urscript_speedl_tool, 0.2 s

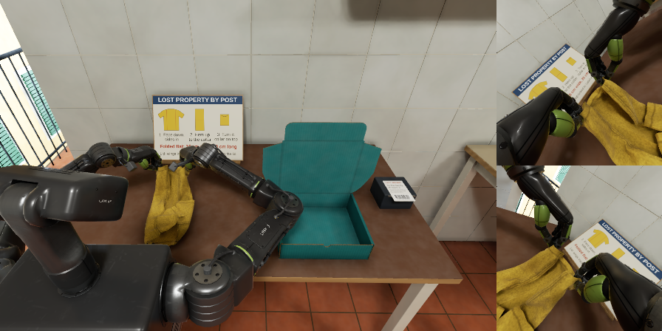R -237 636 834, -19 94 27, -51 -33 79, 0, tips 16 50 120, 23 59 126, 4 51 123, -13 51 122, -27 52 110. L -359 636 835, 18 95 27, -54 32 -78, 0, tips 14 -50 120, 20 -58 125, 4 -53 123, -13 -52 122, -28 -53 109. Base. Camera 1572, 0 60 80, 100 1 0

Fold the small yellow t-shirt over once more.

speedl(in_tool([0.033, -0.045, -0.039, -0.19, -0.01, 0.03]), a=5) # right
rq_move(255) # right
set_thumb([0.000, 0.000, 0.000]) # right
set_index([0.000, 0.000, 0.000]) # right
set_middle([0.000, 0.000, 0.000]) # right
set_ring([0.000, 0.000, 0.000]) # right
set_little([0.000, 0.000, 0.000]) # right
speedl(in_tool([0.036, 0.045, -0.039, 0.21, -0.02, -0.03]), a=5) # left
rq_move(255) # left
set_thumb([0.000, 0.000, 0.000]) # left
set_index([0.000, 0.000, 0.000]) # left
set_middle([0.000, 0.000, 0.000]) # left
set_ring([0.000, 0.000, 0.000]) # left
set_little([0.000, 0.000, 0.000]) # left
set_base([0.000, 0.000, 0.00])
